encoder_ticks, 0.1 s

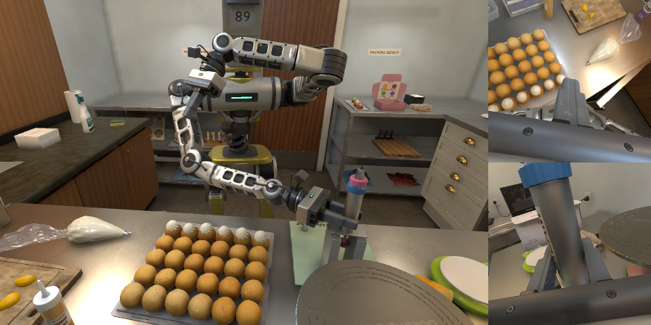R joints 50 -9 -62 57 -16 -3 -125, 585 232 183, 61 79 0, 79 -61 0, 33. L joints 113 4 -77 103 -96 74 -125, 356 -160 379, 40 -50 -77, -78 -62 0, 0. Torso joints 437. Base. Camera 1041 -57 560, -90 6 -44, 7 100 0
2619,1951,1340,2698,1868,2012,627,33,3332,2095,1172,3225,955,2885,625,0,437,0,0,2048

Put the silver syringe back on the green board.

2613,1948,1346,2693,1862,2017,625,0,3332,2094,1172,3225,954,2885,625,0,437,0,0,2048
